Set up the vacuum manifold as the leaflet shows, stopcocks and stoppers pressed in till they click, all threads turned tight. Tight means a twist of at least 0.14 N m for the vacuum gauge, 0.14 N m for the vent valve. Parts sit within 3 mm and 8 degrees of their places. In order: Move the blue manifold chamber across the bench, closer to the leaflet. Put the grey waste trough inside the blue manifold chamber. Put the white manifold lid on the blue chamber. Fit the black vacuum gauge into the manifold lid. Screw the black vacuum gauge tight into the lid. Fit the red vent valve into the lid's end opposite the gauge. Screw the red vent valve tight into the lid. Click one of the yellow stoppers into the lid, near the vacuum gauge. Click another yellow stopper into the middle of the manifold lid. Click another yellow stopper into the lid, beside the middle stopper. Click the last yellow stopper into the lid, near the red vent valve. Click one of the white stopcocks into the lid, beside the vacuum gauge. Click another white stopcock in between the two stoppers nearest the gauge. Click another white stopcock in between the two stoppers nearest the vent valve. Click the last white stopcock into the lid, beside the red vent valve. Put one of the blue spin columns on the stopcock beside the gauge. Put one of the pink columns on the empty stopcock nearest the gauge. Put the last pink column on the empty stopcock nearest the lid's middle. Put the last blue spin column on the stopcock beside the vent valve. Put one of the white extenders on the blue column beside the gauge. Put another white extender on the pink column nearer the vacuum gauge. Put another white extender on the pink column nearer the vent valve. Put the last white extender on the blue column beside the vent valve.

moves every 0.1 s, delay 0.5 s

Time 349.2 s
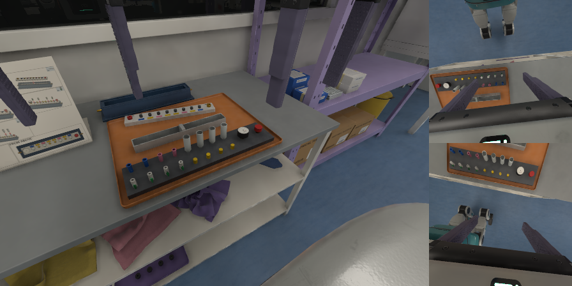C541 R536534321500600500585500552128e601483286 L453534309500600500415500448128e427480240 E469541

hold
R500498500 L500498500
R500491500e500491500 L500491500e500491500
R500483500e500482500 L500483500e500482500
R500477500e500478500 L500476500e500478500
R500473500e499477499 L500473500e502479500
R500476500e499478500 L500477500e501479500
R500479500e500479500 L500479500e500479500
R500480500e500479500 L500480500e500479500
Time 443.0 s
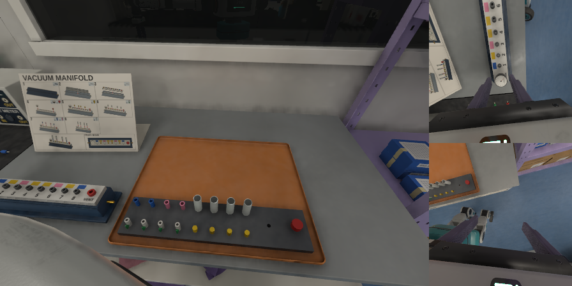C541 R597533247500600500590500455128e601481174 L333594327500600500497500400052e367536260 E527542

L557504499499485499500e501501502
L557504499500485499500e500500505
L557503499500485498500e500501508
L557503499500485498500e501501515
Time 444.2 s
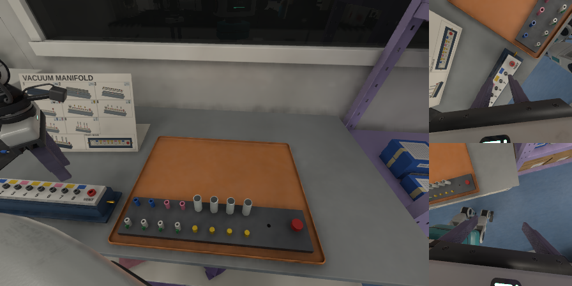C541 R597532247500600500590500455128e601481174 L403594326499600500559501420044e367537262 E527542

L555503494500485499500
L554503493500485499500
L555503491500485499500
Re500500500 L555503490500485499500e539498542
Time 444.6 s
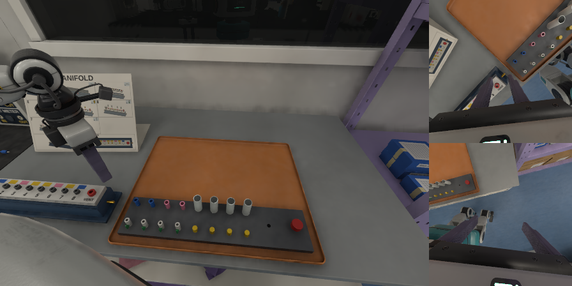C541 R597533247500600500590500455128e601482174 L427595326499600500576501435044e371536278 E527542

L554503489500485499500
L554502490500485499500
L554503489500485499500
L555503489500486499500
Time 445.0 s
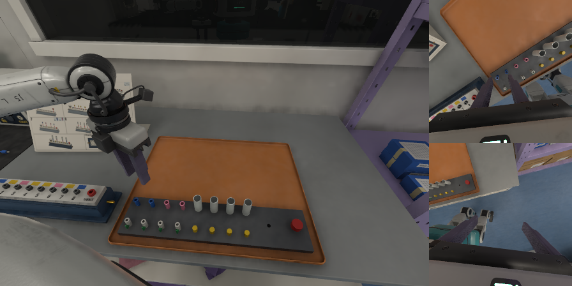C541 R597533247500600500590500455128e601481174 L452597324499600500588501453044e382537298 E527542

L555503489500486499500e555499523
L554503489500485499500e556498518
L554502490500485499500e555497512
L554503490500485499500e555501508
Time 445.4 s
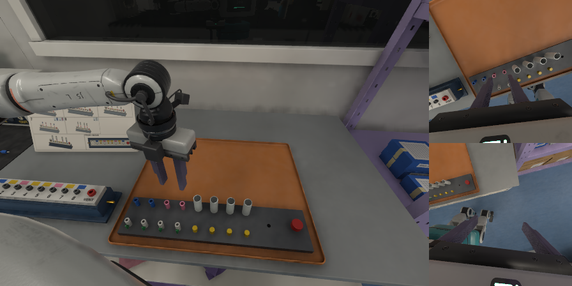C541 R597533247500600500590500455128e601481174 L475598320499600500597500474044e401536316 E527542

L554503489500485499500e555502503
L554503489500486499500e555502499
L555502490501486499500e555500494
L555503490501485499500e554500490
